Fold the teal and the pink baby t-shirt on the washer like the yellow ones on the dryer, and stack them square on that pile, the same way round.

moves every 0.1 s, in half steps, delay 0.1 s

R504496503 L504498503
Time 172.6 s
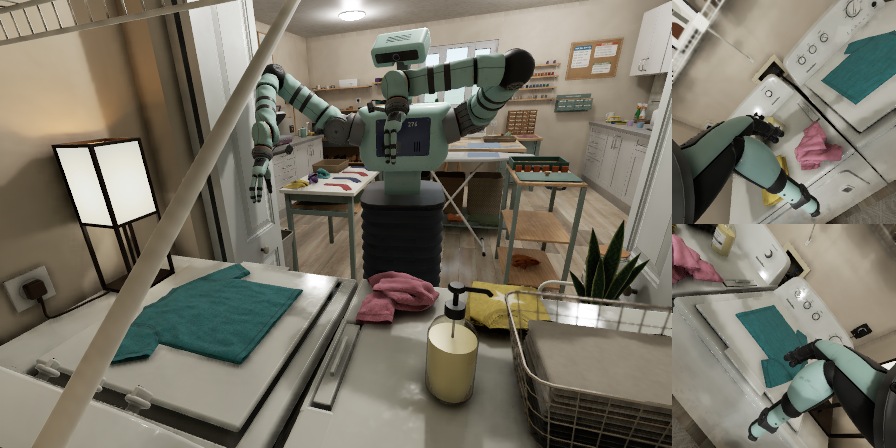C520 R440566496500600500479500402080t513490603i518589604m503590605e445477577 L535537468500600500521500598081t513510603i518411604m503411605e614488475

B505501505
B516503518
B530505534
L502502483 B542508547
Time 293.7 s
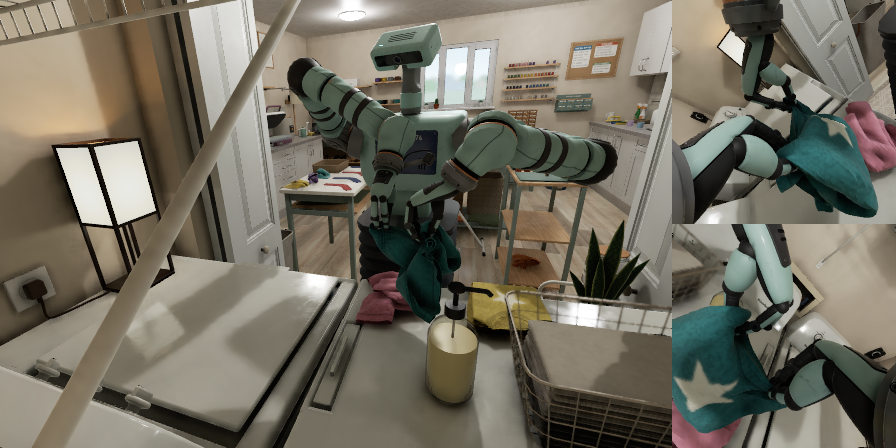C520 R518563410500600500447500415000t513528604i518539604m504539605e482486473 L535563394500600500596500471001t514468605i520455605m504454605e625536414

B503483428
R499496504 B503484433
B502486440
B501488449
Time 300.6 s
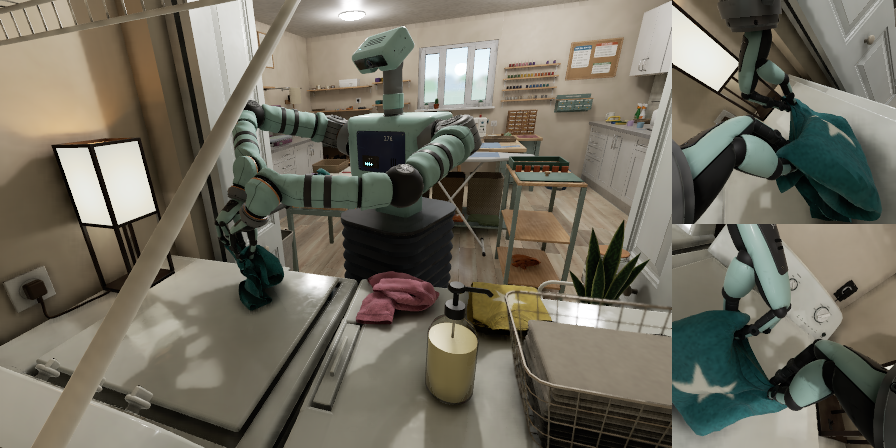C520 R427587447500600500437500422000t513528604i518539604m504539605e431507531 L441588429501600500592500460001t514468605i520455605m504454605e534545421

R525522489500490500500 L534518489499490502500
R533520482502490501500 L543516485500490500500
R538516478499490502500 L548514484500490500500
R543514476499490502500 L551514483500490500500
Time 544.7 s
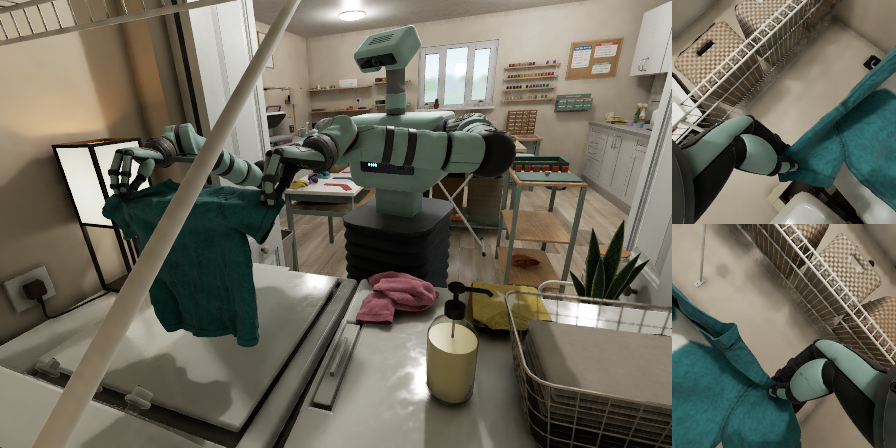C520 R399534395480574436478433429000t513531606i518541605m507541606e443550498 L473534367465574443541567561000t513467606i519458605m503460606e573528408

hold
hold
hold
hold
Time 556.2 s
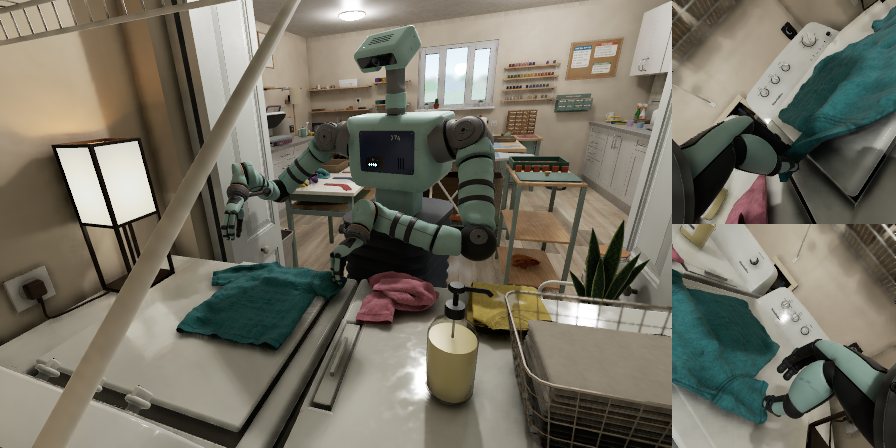C520 R422587466493597475488474404034t513516604i518563605m504562605e439581564 L495609433482594470552534578000t513467606i519458605m503460606e582586432

R493502492504508498500
R490504487504512498500
R487508487505514497500
R487512487507516495500
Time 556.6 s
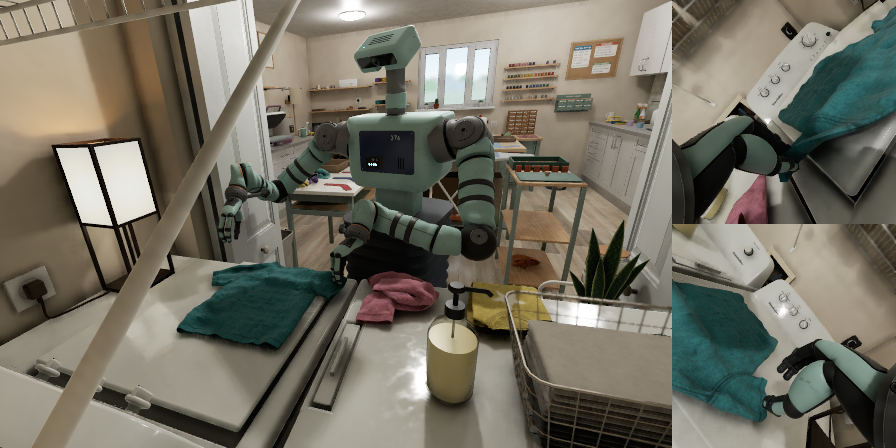C520 R420588464493597478481477404034t513516604i518563605m504562605e439581562 L495609433482594470552534578000t513467606i519458605m503460606e582586432

R487514487507518495500
R487518487507520495500
R487520487508520496500
R489522488508520496500
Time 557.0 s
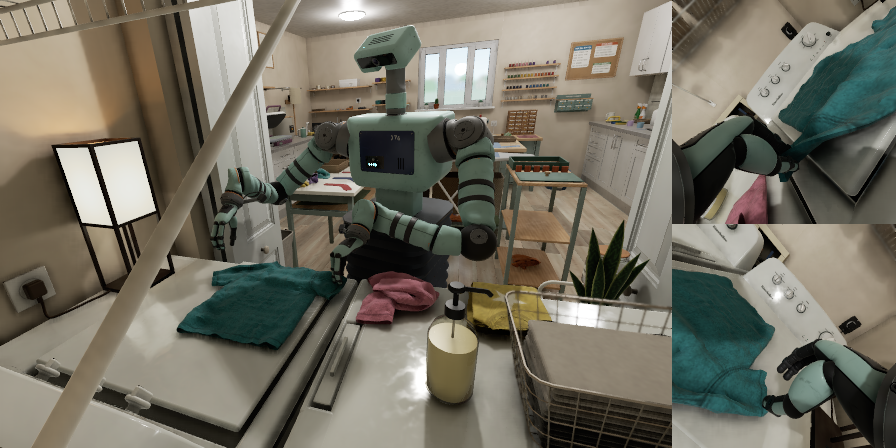C520 R417593461494599485467484407034t513516604i518563605m504562605e438581557 L495609433482594470552534578000t513467606i519458605m503460606e582586432

R490524490507520495500
R493526492508518496500
R495526493508516496500e510512475
R497526495508512496500
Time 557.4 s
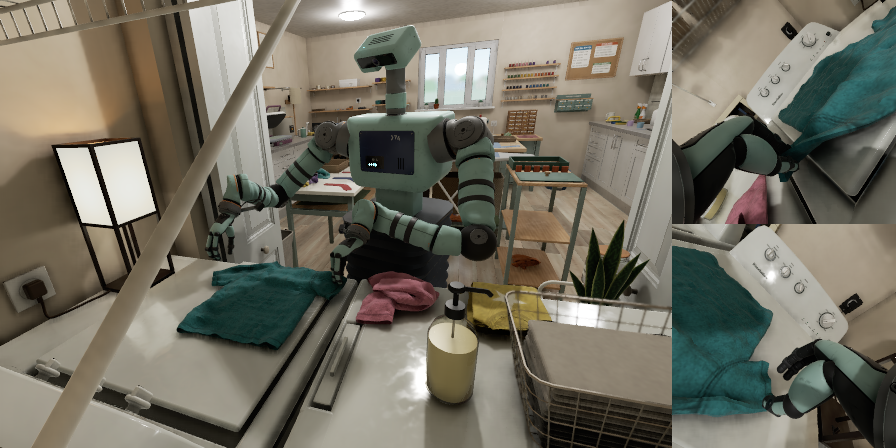C520 R414599459496600492454491412034t513516604i518563605m504562605e439583552 L495609433482594470552534578000t513467606i519458605m503460606e582587432

R497526497508510496500
R498522499507508498500
R500516500507506498500
R503508500
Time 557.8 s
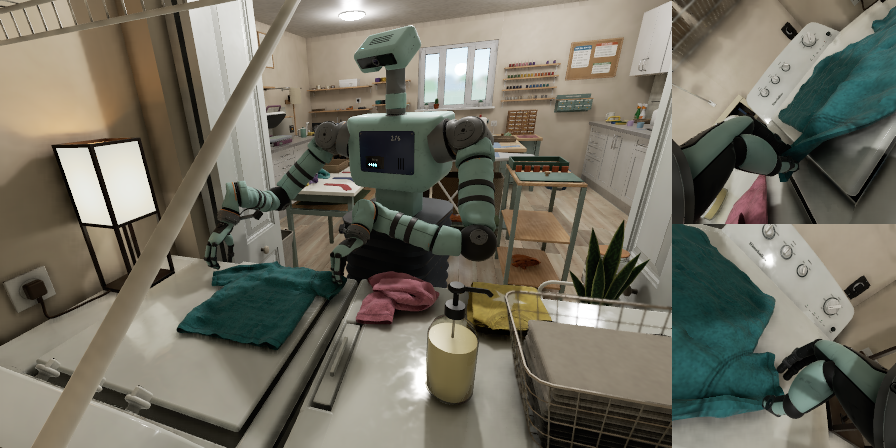C520 R413605458499600497447497415034t513516604i518563605m504562605e441584548 L495609433482594470552534578000t513467606i519458605m503460606e582587432

hold
hold
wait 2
R503500505
R507506508501500498500
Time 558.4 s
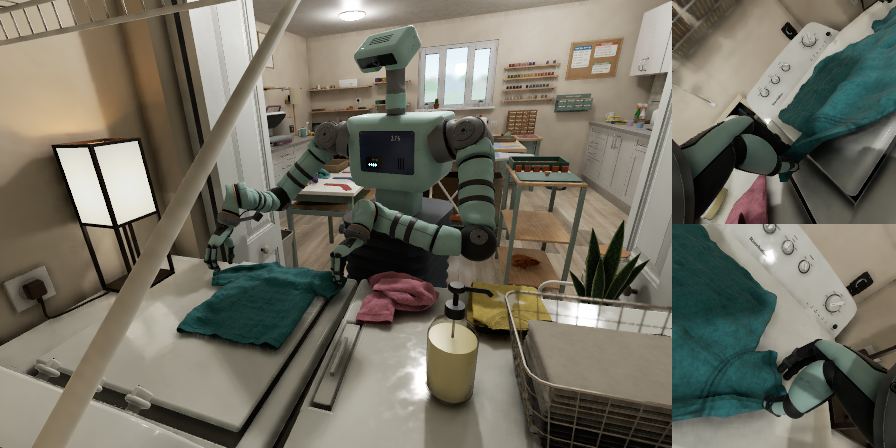C520 R413606458499600499447498415034t513516604i518563605m504562605e441584547 L495609433482594470552534578000t513467606i519458605m503460606e582587432

R507510511
R507514513503500500500
R507512513504500498500
R507508508
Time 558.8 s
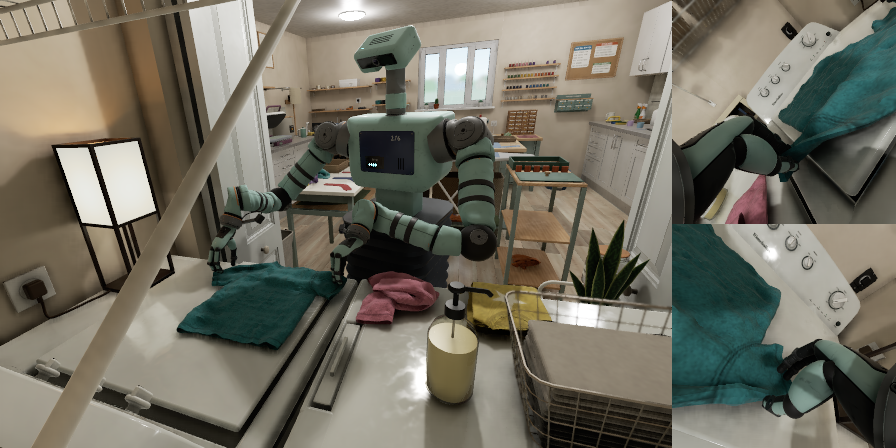C520 R414609461500600500447500415034t513516604i518563605m504562605e442585549 L495609433482594470552534578000t513467606i519458605m503460606e582587432

R505504504
hold
hold
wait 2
R502500501
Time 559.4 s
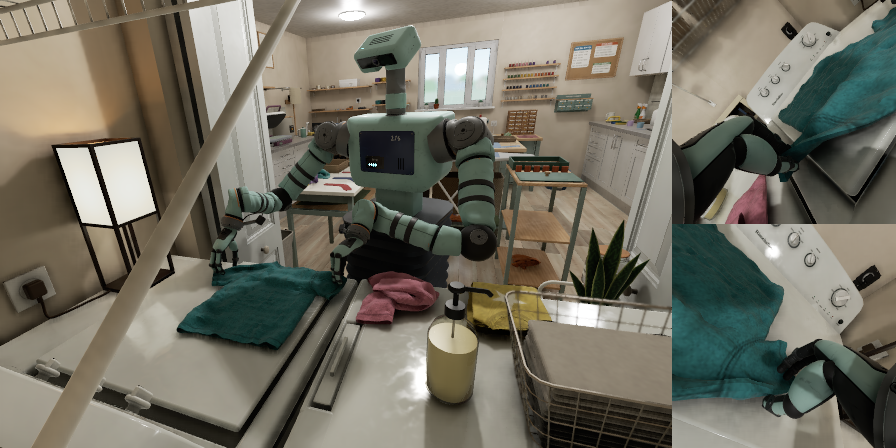C520 R415610461501600501447501415034t513516604i518563605m504562605e442586550 L495609433482594470552534578000t513467606i519458605m503460606e582587432

R502502501
R503502503
R504502501
R503502500
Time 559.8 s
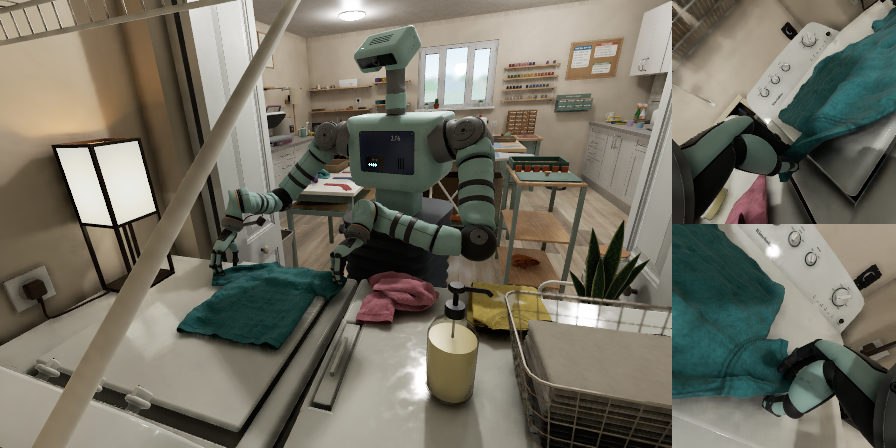C520 R415611462501600501447501415034t513516604i518563605m504562605e443586551 L495609433482594470552534578000t513467606i519458605m503460606e582587432

R502500501
R502500501
R502502501
hold
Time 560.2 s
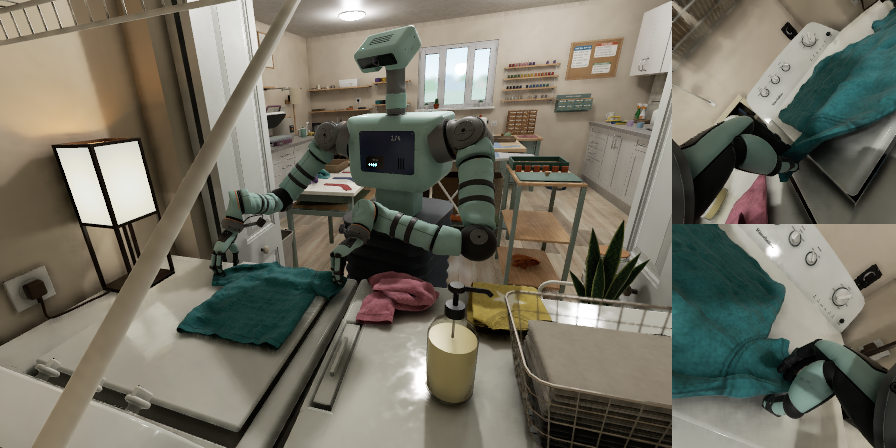C520 R415612461501600501447501415033t513516604i518562605m504562605e443586551 L495609433482594470552534578000t513467606i519458605m503460606e582587432

Rm500501500
hold
Ri500500501
hold
Rm500501501
Rt500505500i500495500m500496500
Ri500494500
Ri500494499m500495500
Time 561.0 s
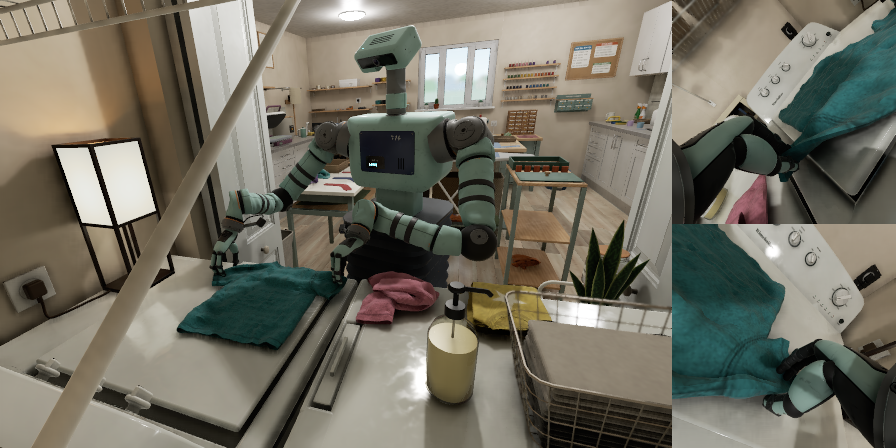C520 R415612461501600500447501415029t513518604i518560606m504560605e443586551 L495609433482594470552535578000t513467606i519458605m503460606e582587432

Rt500503500i500494499m500496500
Rt500503500i500495500m500496500
Rt500503500m500496500
R503502503t500504500i500496500m500496500
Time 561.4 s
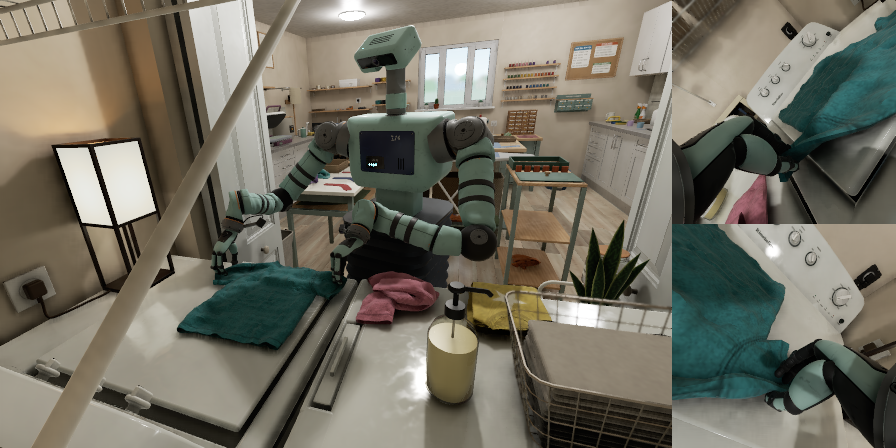C520 R415612461501600500447501415019t513522604i518554605m504555605e443586551 L495609433482594470552534578000t513467606i519458605m503460606e582587432

Ri500495500m500496500
Rt500504500i500495500m500496500
R502500501t499504500i500496500m500496500
Rt499504500i500495500m500496500
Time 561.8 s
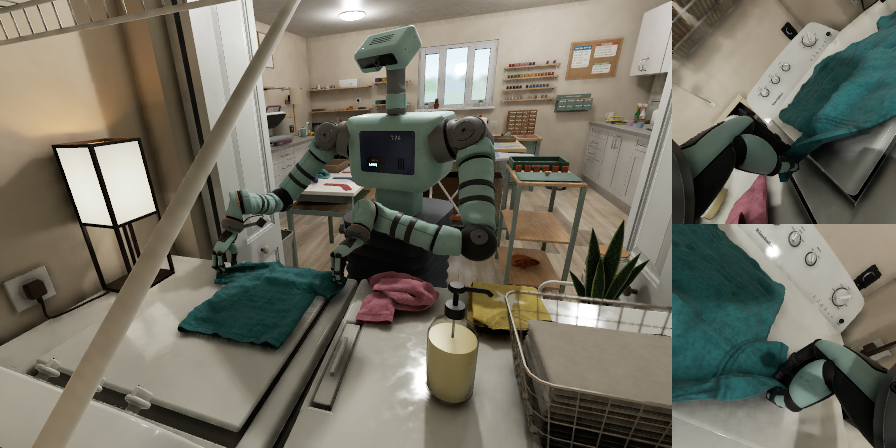C520 R415612461501600500447501415010t513526604i518549605m504550605e443586551 L495609433482594470552534578000t513467606i519458605m503460606e582587432

R503502503t500504500i500495500m500496500
R503502503t500504500i500495500m500496500
Rt500504500i500495499m500496500
Rt500505500i500495499m500496501
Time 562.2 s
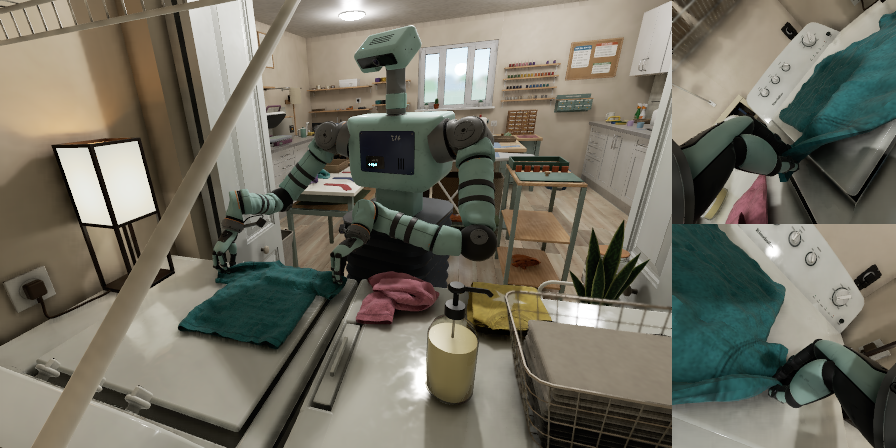C520 R415612461501600500447501416001t513530605i518543606m504545605e443586551 L495609433482594470552535578000t513467606i519458605m503460606e582587432

Rt500506500i500495499m500496501
Rt500503499i499500500m500495500
Rt500508498i499496499m500498499
R502502501t501518494i498490496m500495497
Rt503527489i498485493m501493496
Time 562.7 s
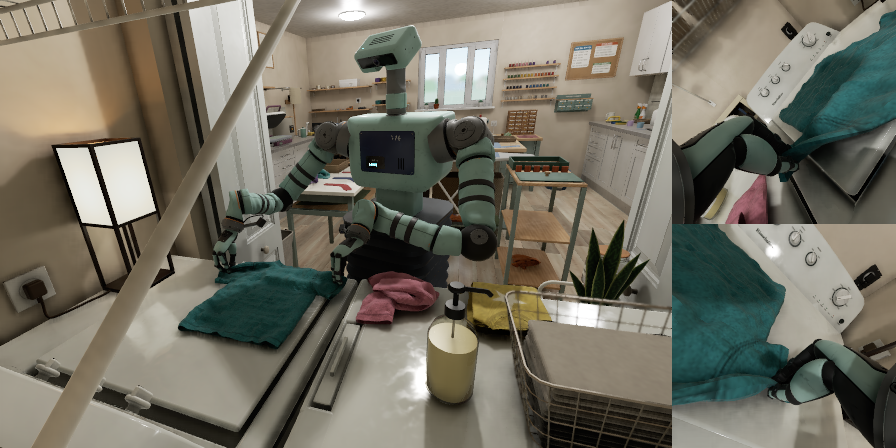C520 R415612461501600501447501415000t512530606i518542606m503542605e443586551 L495609433482594470552534578000t513467606i519458605m503460606e582587432

Rt503528488i498483492m501492496
hold
R501502498
R500502497
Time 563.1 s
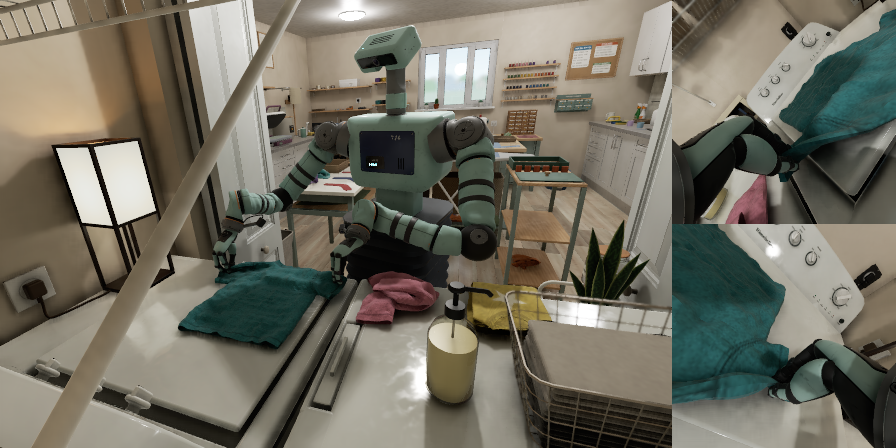C520 R415612461501600501447501416000t513530606i518542605m505542605e443586550 L495609433482594470552535578000t513467606i519458605m503460606e582587432

R500502497
R500500497
R500500497
R500502497
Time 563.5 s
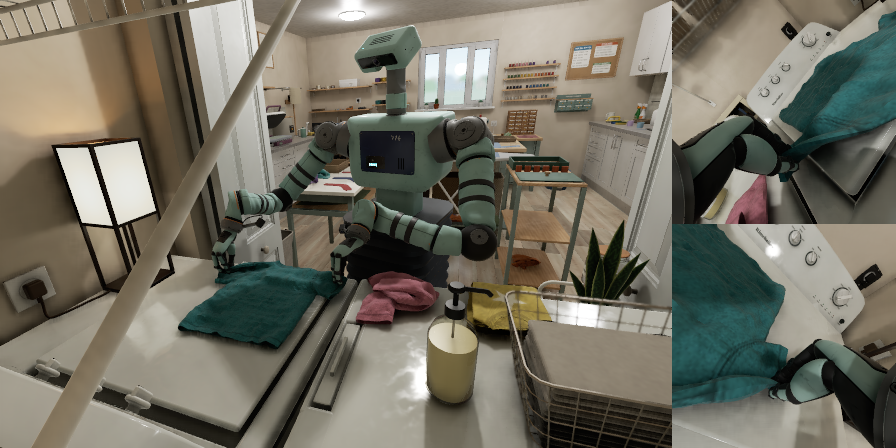C520 R414612461501600501447501415000t511530606i518540605m505542605e443586550 L495609433482594470552534578000t513467606i519458605m503460606e582587432

R498502499
R498502499
R500500497
R500500497
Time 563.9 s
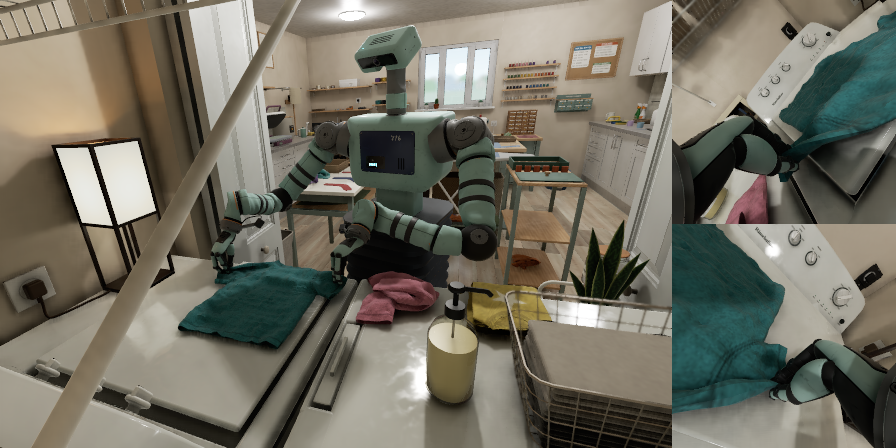C520 R414612460501600501447501415000t510530606i518539604m505542605e443586549 L495609433482594470552535578000t513467606i519458605m503460606e582587432

R500502497
hold
hold
R502500501
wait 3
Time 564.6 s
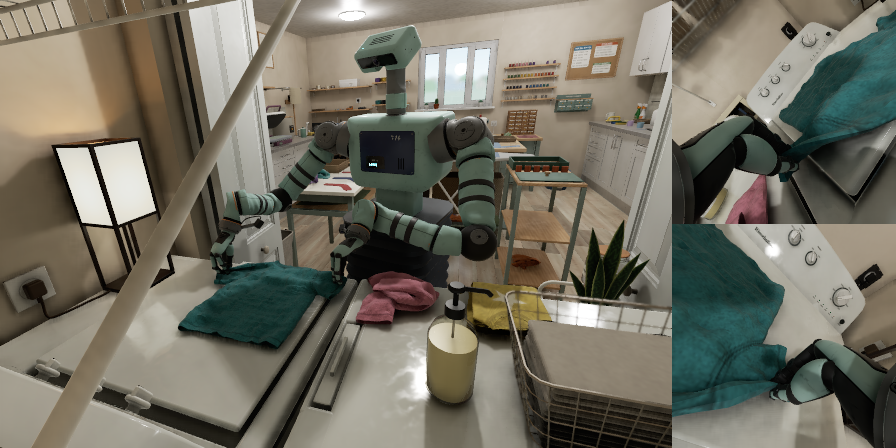C520 R414612459501600501447501415000t510530606i518538604m505542605e442586548 L495609433482594470552534578000t513467606i519458605m503460606e582587432

hold
L500488500503500500500
L499478502e494494495
L497474503501502498500
L497470503503502497500
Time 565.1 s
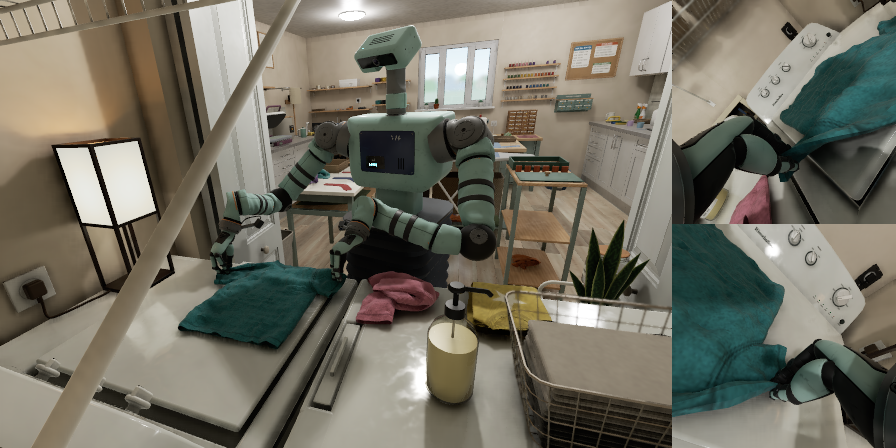C520 R414612459501600501447501415000t510530606i518538604m505542605e443586548 L495606433483594472552533578000t513467606i519458605m503460606e582586432

L495468503504502498500
L492468504504502498500
L491468505503502497500
L488470506504502498500
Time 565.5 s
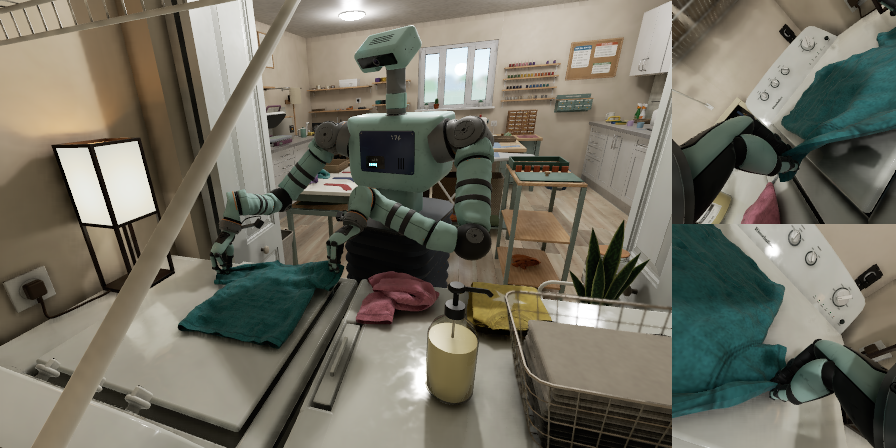C520 R414612459501600501447501415000t510530606i518538604m505542605e443586548 L493600434484595475554530578000t513467606i519458605m503460606e579586432

L487472507504502498500
L482474509504504495500e472492500
L476474511504506495500
L470474512503506497500
